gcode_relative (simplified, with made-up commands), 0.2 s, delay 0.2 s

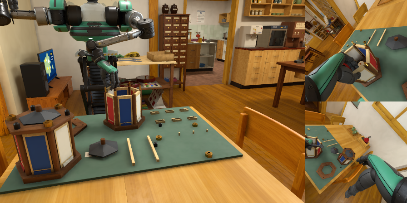R 443 -304 558, 0 1 -100, 94 35 1, 96, tips 15 -12 123, 21 106 124, 4 106 125, -13 107 122, -28 104 102. L 470 59 193, 4 -3 -100, -55 -83 0, 7, tips 16 -38 124, 21 -61 124, 4 -60 122, -10 -40 66, -21 -39 60. Base. Camera 1469 52 468, -92 21 -34, 23 97 0

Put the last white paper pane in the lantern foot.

T2 G91 G1 X0.0 Y0.0 Z-4.4 A0.0 B0.0 C0.0 S0.0
